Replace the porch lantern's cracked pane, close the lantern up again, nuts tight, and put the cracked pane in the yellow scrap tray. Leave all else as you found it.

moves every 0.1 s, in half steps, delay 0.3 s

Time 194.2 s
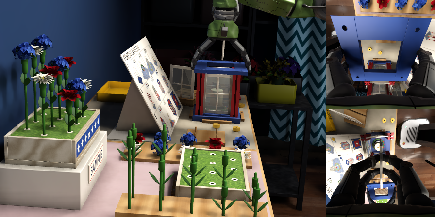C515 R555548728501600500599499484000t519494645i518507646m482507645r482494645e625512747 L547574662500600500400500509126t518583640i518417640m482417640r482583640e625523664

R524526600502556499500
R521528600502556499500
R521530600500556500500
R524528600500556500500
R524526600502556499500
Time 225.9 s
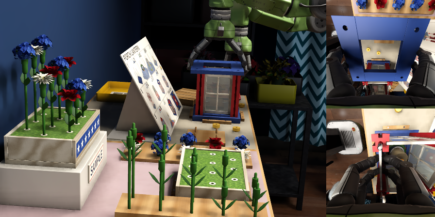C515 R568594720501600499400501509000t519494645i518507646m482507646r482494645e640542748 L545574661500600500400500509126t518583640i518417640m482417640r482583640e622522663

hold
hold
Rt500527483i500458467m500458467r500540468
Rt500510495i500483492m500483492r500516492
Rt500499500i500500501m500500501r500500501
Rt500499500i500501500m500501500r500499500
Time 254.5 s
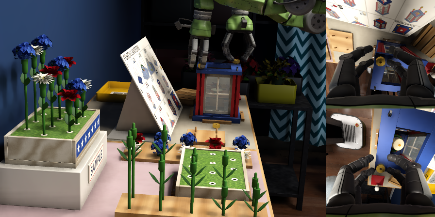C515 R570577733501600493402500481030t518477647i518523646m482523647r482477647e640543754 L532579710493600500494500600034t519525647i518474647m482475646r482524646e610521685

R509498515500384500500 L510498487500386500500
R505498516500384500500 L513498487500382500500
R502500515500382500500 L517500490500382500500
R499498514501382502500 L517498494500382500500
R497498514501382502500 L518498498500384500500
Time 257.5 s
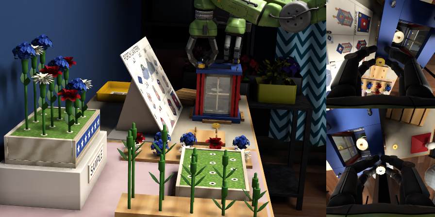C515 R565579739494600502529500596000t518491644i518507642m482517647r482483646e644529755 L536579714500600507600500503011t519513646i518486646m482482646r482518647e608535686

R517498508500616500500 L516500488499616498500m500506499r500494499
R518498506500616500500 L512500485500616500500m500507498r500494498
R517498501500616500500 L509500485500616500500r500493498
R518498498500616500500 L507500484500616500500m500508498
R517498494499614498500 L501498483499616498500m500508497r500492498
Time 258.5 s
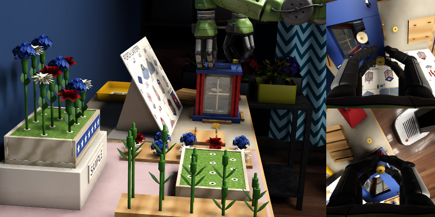C515 R572579741505600505575500434000t518491643i518507642m482517647r482483647e643535755 L540579708507600497461500408013t519515647i518486647m482482648r482517648e609529685

R501498483500616500500 L486498497500616500500m500511496r500490496
R499498484498616501500e496508500 L486498499500616500500r500489496e497496502
R496498486498616501500e496510500 L488498503500614500500m500512496
R493498488500616500500e493520500 L490498506501616502500r500489496
R489498490500616500500e492520498 L491498508501616502500m500513496r500488496
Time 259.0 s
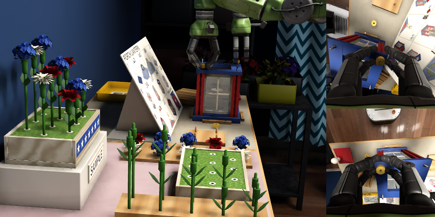C515 R573579736507600498466500406000t518491643i518507642m482517646r482482647e643535755 L536579706500600493400501503013t519515647i518485647m482482647r482517647e609528685

R489498493498616501500e490522499 L493498511500616500500m500513495e500470500
R488498496498616501500e492524498 L495498515498616501500m500514495r500487495e500466500
R487498498500608500500i500501500r500513495 L498498515501606502500t500503500i500497500m500511495r500490495e502478499
R493498500500568500500t500497501i500504502m500491497r500509497 L501498509501566502500t500508500i500492500m500505496r500496496e497490499
Rt500491502i500511503m500499499r500501499 L503498501500524500500i500492500m500505496r500498496e497496499
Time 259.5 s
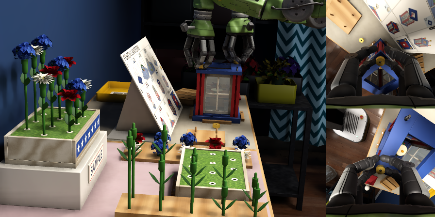C515 R570579733501600493401500485000t518491643i518507642m482517646r482482647e641541754 L532579708495600497455500590013t519515647i518485647m482483647r482517647e610523685

Rt500487503i500515504m500505500r500496500 Lm500504496r500498497
Rt500489502m500506500r500495500 Lm500503497r500499498
Rm500506500r500495500 Lm500502498r500499499
Rm500503500r500497500 Lm500501499r500499500
Rr500499500 L503498501t500503500i500497500m500497500r500503500
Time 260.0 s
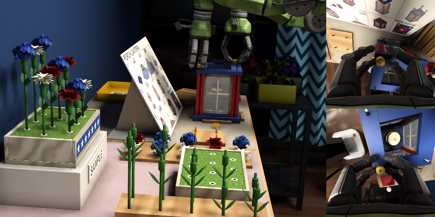C515 R568579733498600493403500526016t518483645i518515645m482518646r482481647e641543754 L532580710493600499494500600028t519523647i518478647m482482645r482518645e610522685

R506492501500490500500i500501500 L503498501m500495501r500504501
R509486499501472502500r500501500 L503496501500498500500t500499500i500501500m500498501r500502501
R513490499501436502500 L503490498500488500500t500498500i500502500m500498502r500502502
R516496499500402500500 L504484495501472502500m500499502
R518498506502386499500 L505488490501438502500
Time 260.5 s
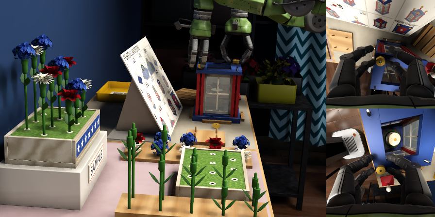C515 R569579733498600493403500523029t518477646i518522646m482523646r482476647e641542754 L532580710493600500494500600034t519525647i518475647m482480644r482521645e610522685

R517498508500382500500 L508496486500402500500
R515498509500382500500 L512500485500386500500
R512498512500382500500e503460501 L514498489500382500500e497508502
R508498514500382500500e500474500 L516498492500382500500e494508501
R508500516500382500500 L517498494500382500500
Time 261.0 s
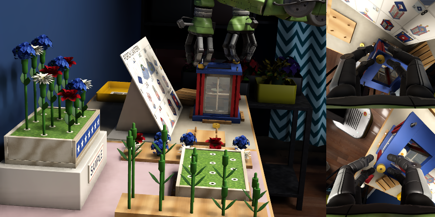C515 R572578734504600494419499441029t518477646i518523646m482523646r482477647e643536755 L533577708494600497451500587030t519523647i518477647m482477647r482523647e610523685

R503500517502382499500 L520502497500384500500
R498496515501384502500 L517496501500384500500
R497498514500384500500 L518498503499382498500
R494500513500382500500e497494499 L518498506500382500500e490500504
R489498509500382500500 L516498511500384500500
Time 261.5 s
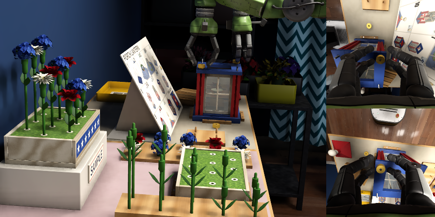C515 R574578738507600501516499401029t518477646i518523646m482523646r482477647e644529755 L537577706500600493400499496030t519523647i518477647m482477647r482523647e610527685

R488498507501382502500e496506498 L513500513502382499500e494500501
R486498504501382502500 L507498515501382502500
R487500501500382500500 L507498515500382500500
R486498497500382500500 L502498515500382500500
R489500493500384500500 L498500515502384499500
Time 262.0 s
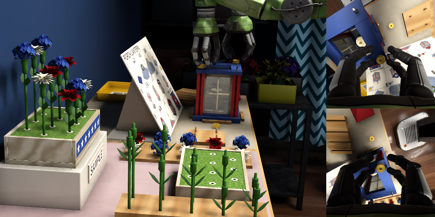C515 R571578742502600507598500480029t518477646i518523646m482523646r482477647e644527755 L540578709507600498469500405030t519523647i518477647m482477647r482523647e609529686

R489498490500384500500 L494498513501384502500
R491498489498386501500 L493496511501382502500
R495506489498404501500 L491498508500382500500
R499512491501428502500t500502500i500498500m500497500r500503500e494540499 L490500506500386500500e494500501
R501508494501458502500t500504500i500496500m500495500r500505500 L490506504501404502500
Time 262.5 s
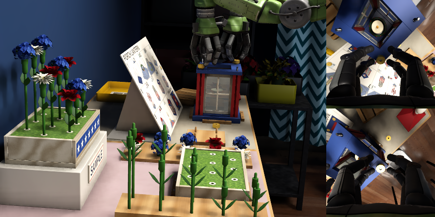C515 R567578741496600505571499571029t518477646i518523646m482523646r482477647e644524755 L540578713506600504562500421030t519523647i518477647m482477647r482523647e608532686

Rt500504500i500496500r500505500 L494512501501428502500t500497500i500503500m500503500r500497500
R502498499t500504500i500496500m500495500r500505500 L497508499500458500500t500495500i500505500m500505500r500495500
Rt500504500i500496500m500495500r500504500 Lt500495500i500505500m500505500r500495500
Rt500501500i500498499m500497499r500503499 L502498499501498502500t500495500i500505500m500505500r500495500
Rt500503499i500494498m500492497r500508497 Lt500499499i500502499m500503499r500498499
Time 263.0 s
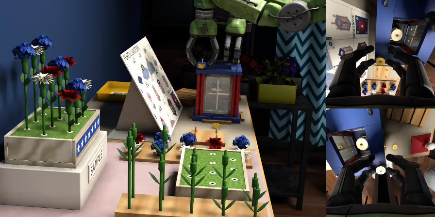C515 R565580739493600502522499598023t518481646i518520646m482520647r482481647e644528755 L536579714500600507600500503029t519523647i518478647m482478647r482523647e608535686

Rt500506497i500490496m500487495r500513495 Lt500497498i500506497m500507497r500493497
R503500501500508500500i500490496m500487495r500513495 L504498500500508500500t500494497i500510495m500512495r500488495
R506500506500548500500t500504498 L509498499500548500500t500493497i500510496m500513495r500487495
R509498511500590500500i500497499 L515496498500592500500t500495499r500488496
R513498513500610500500 L519496493500612500500
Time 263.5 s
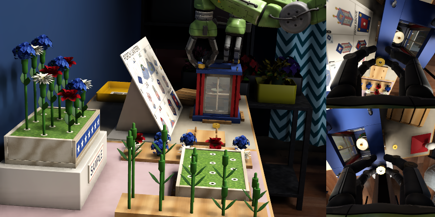C515 R565580738493600502523499597007t518487644i518511644m482518646r482483646e644528755 L536580714499600507600500509014t518516645i518486645m482482646r482518646e608535686

R515498512500616500500 L518496491500616500500i500501500
R517498508500616500500 L514498489500616500500
R519498505500616500500 L512498485498616501500
R519500500500614500500 L509496485498616501500
R520500497500614500500i500501500 L506496482498616501500
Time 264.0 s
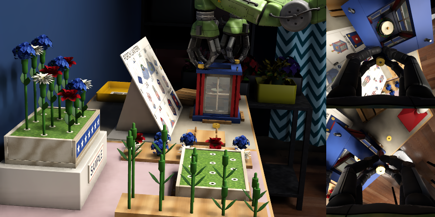C515 R567580741497600506584500554001t518490643i518506642m482517646r482483646e644531755 L539580713505600506577500437000t518510644i518494642m482483646r482518646e608534685

R517498494500616500500 L501496483500616500500
R516498492500616500500 L498498482500616500500
R514498489499616498500 L495496484498616501500
R512498485499614498500e498478501 L492496486498616501500e497506502
R509498485500614500500e503472501 L489498490500616500500e497508502
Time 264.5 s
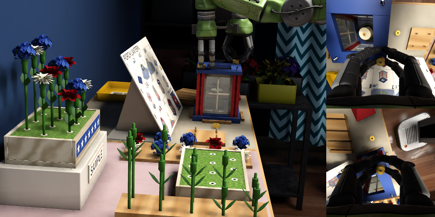C515 R572580741504600505581500442001t518490643i518507642m482517646r482482646e643537755 L541580709507600498470500404000t518510644i518494642m482483646r482518646e609529685

R507498484500616500500e500490500 L489496493500614500500e497498502
R501500483500616500500e494506499 L488496496500616500500e498490501
R499500484500616500500e493512500 L487498498500616500500e498490501
R496498486498616501500e493520500 L488498503501616502500e500488500
R493498488498616501500e493520500 L488496507501616502500
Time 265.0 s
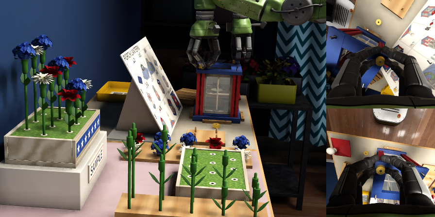C515 R574580737507600499487500401001t518490643i518507642m482517646r482482646e643535755 L537580706502600493402500481000t518510644i518494642m482482646r482517646e609528685

R491498489500616500500e493518500 L490496511501614502500
R489498493500616500500 L493496511500614500500
R488498496498616501500 L497498514500616500500
R487498498498608501500 L499498514501608502500t500501500
R494498499500566500500t500497501i500503502m500492497r500508497 L501496509501568502500t500503501i500496502m500508497r500493497
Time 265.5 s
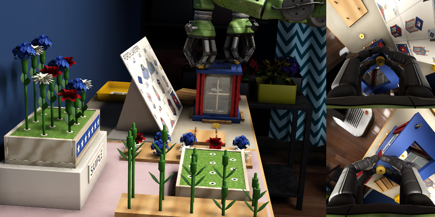C515 R571580734503600494411500455001t518490643i518507642m482517646r482483646e642538754 L533580707495600495429500570000t518510644i518494642m482482646r482517646e609526685

R500498500501524502500t500492502i500510503m500500499r500500499 Lt500509502i500489503m500501499r500500499
Rt500488503i500515504m500505500r500495500 Lt500512502i500484504m500495500r500505500
R503498498500500500500i500513503m500505500r500494500 Lt500510502m500495500r500506501
Rm500505501r500495501 Lm500495500
Rm500502501 Lm500498501
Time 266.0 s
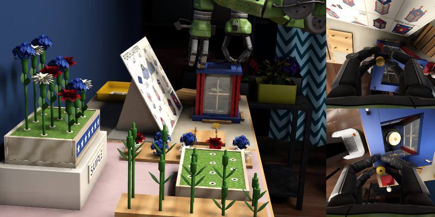C515 R568580733498600493403500526007t518487644i518510644m482518646r482482646e641544754 L532580710493600500495500600007t518513645i518490644m482482646r482518646e610524685

R501498502500498500500r500499500 L503498498500498500500r500501500
R503492501500488500500 L503492498500490500500
R506486499500472500500 L504486495500472500500m500501500
R512488500500436500500 L506488491500436500500
R517494501500402500500 L510494487500402500500
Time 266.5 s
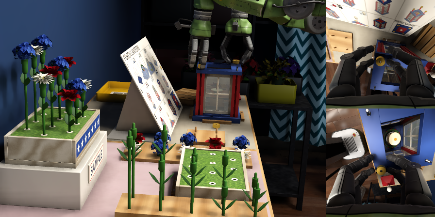C515 R569580733498600493403500526029t518477646i518523646m482524647r482477647e641544754 L532580710493600500494500600029t518523647i518478646m482476647r482523647e610524685

R519498505500386500500 L512498485500386500500
R519500507500382500500 L513500487499382498500
R515498509500382500500 L515500491499382498500
R512498512500382500500 L517498494500382500500
R508500514502382499500 L520498497500384500500
